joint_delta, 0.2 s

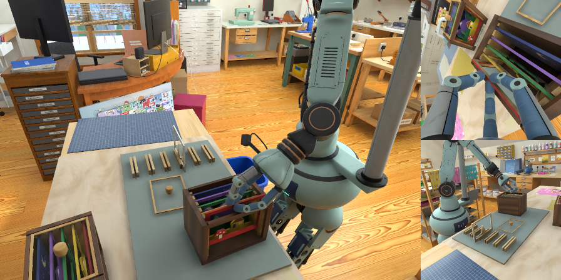R joints -47 7 129 88 -36 121, 416 263 1076, 74 2 -67, -67 -5 -74, 8, tips 0 -21 147, 8 1 146, -7 1 146. Torso joints 289. Base. Camera 635 644 1501, -32 -80 -52, -93 36 2

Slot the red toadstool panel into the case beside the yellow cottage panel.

R499498500504500496499i500501500m500501500 B500500500
